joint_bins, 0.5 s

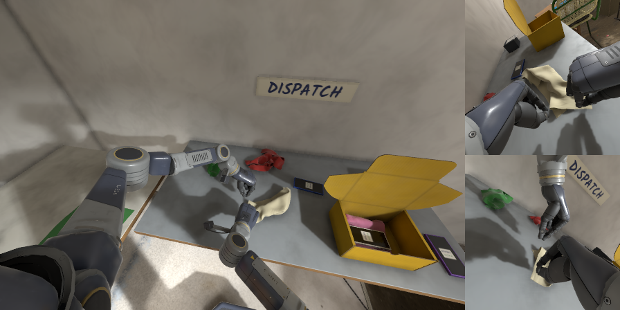R joints -27 9 -28 85 -51 -70 79, 469 30 26, 38 0 -92, 90 -23 37, 0, tips 14 40 124, 18 50 125, 6 43 69, -10 41 61, -21 40 55. L joints 19 77 -109 51 132 -52 -65, 552 32 57, -13 -2 -99, -17 98 0, 0, tips 15 -40 124, 17 -51 125, 7 -43 72, -10 -41 63, -21 -39 57. Torso joints 617. Base. Head 10 42. Camera 116 16 685, 73 13 -67, 17 -98 0

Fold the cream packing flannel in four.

127 125 127 125 121 133 133 0 128 128 128 128 128 128 128 128 129 128 128 130 128 127 129 131 114 127 128 122 134 121 1 128 128 128 128 128 128 128 128 126 128 127 127 128 127 127 128 128 128 128 128 128
